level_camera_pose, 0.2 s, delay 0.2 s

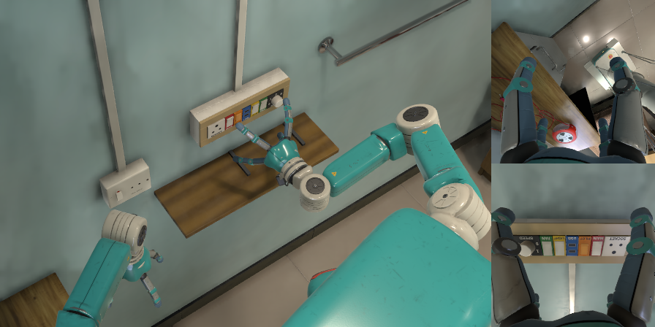R 92 1230 981, -58 -3 82, -57 -70 -43, 126, tips 0 -92 110, 93 0 111, 0 93 110, -92 0 110. L -172 1321 627, 0 100 0, 68 0 73, 126, tips 0 73 123, 73 0 123, 0 -73 123, -73 0 123. Base. Camera 1431, 4 81 58, 100 -5 0
R523807495442497582443430457126t500500500i500500500m500500500r500500500 L457830407500600500568500573126t500500500i500500500m500500500r500500500 B500500500

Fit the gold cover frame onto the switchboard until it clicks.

done
